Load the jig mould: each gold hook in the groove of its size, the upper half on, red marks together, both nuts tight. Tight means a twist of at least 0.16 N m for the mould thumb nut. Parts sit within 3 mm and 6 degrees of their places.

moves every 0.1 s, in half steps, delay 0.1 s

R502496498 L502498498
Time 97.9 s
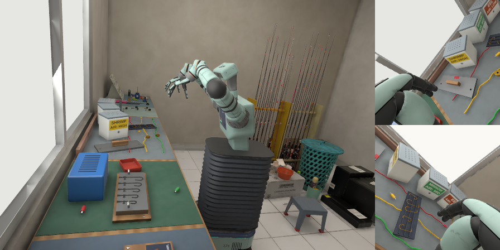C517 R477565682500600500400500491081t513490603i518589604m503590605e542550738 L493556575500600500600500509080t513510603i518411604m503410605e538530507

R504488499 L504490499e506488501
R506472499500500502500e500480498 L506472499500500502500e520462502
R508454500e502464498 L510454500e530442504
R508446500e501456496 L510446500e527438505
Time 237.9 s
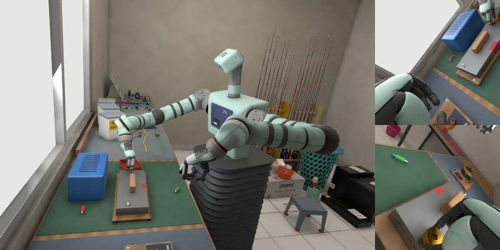C517 R450628478500600501544501410013t512521604i512557605m505538553e466588565 L516588399500600500600500506005t514474590i515448592m505463562e611547413

hold
hold
R502496502500526500500
R502496502500552500500
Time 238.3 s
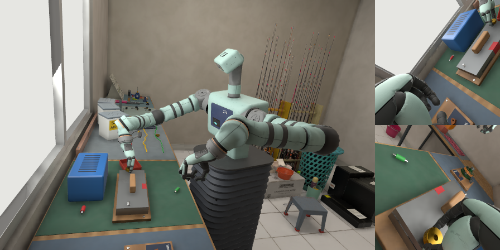C517 R450628478500600501537501407013t512521604i512557605m505538553e465589566 L516588399500600500600500506005t514474590i515448592m505463562e611547413

R502496502500560500500
R502496502498560500500
R502496502498560500500
R502496502500556500500
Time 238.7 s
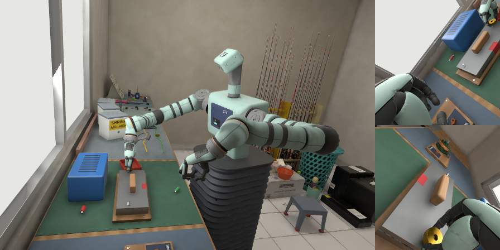C517 R450628478501600500492500400013t512522604i512557605m505538553e464590573 L516588399500600500600500506005t514474590i515448592m505463562e611547413

R502496502500536500500
hold
hold
hold
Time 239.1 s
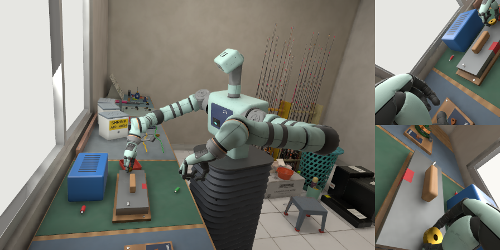C517 R450628478501600500477500403013t512522604i512557605m505538553e464590573 L516588399500600500600500506005t514474590i515448592m505463562e611547413

R502494506t502506499i501493499
R501494510t500501500i500499500
R501494514t500499500i500501500
R499494518t500497500
R486494531t500496500i501499499
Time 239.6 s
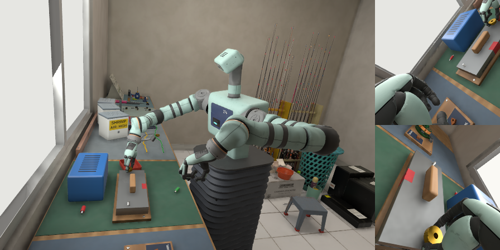C517 R450627479501600500477500403017t512521604i512564606m505538553e464590575 L516588399500600500600500506005t514474590i515448592m505463562e611547413

R474494544t500496500i501498499
R490496549t500493500i501497499m500499503
R517496543m500499506
R540496521500500500500i501496499m500499506
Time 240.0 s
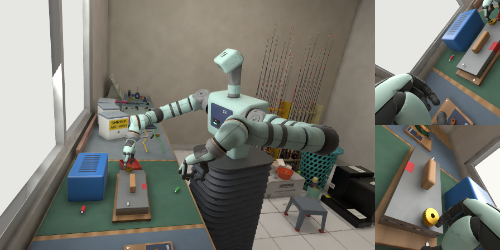C517 R448627488500600500476500403024t512515604i512566605m505537556e463590584 L516588399500600500600500506005t514474590i515448592m505463562e611547413

R548496496m500500505
R536498473i501501500m500500504
R513500463
R484500469i501505501
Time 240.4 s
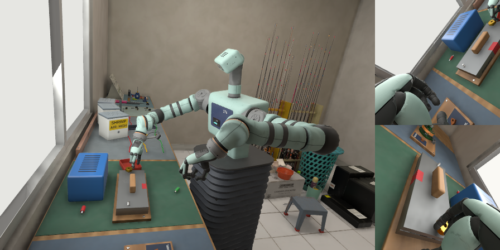C517 R455627484500600500477500403023t512513604i513561604m505536562e464591579 L516588399500600500600500506005t514474590i515448592m505463562e611548413

R461500483i500506501
R455498511i499506501
R461498535i499501501
R486498545i499496500
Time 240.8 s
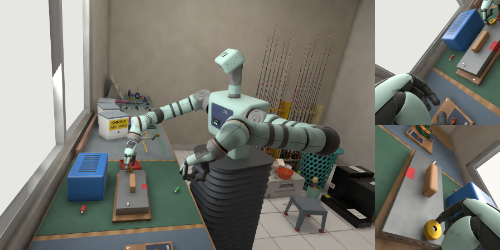C517 R447627484501600500477501403029t512513604i513573605m505536562e463590579 L516589398500600500600500506005t514474590i515448592m505463562e611547413

R517496541i499492500
R540496521i500491500
R550496498i502492500e506516496
R540498473i502498500
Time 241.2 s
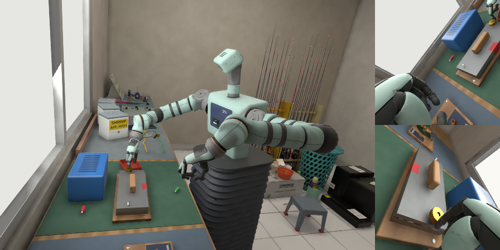C517 R453627488500600500476500403024t512513604i512563605m506536562e464592584 L516588399500600500600500506005t514474590i515448592m505463562e611547413

R515500461
R485498467i500502500
R461498485i499505500
R455498513
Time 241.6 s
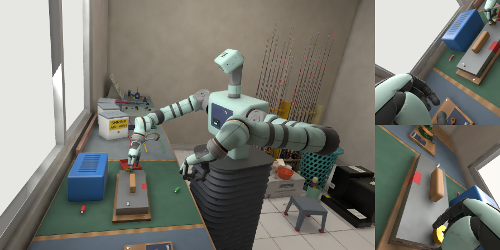C517 R452627481501600500477501403026t512513604i515566605m506536562e464591576 L516589398500600500600500506005t514474590i515448592m505463562e611548413

R459498535i498500500
R486498545i499495500
R517496543i500493500
R540496521i501493500
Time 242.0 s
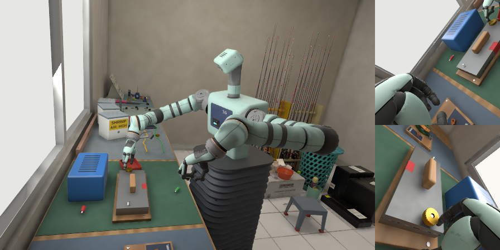C517 R448627488500600500476500403027t512513604i511568605m506536562e463591584 L515588399500600500600500506005t514474590i515448592m505463562e611547413

R548498496i501495500
R536498473i501499500
R515498461
R493498467i500504501
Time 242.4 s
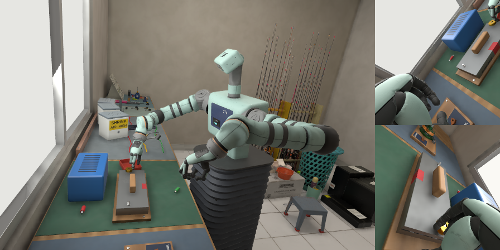C517 R455627484501600500477500403023t512513604i513560605m506536562e464592579 L516588399500600500600500506005t514474590i515448592m505463562e611548413

R479498480i500505501
R474498494i500505500
R476498504i499504500
R485498507
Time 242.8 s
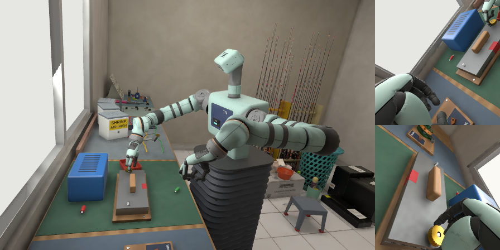C517 R451627480501600500477501403027t512513604i514568605m506536562e464591576 L516588399500600500600500506005t514474590i515448592m505463562e611547413

Ri499498500
R500496504
Ri499496500
R500496504i499495500
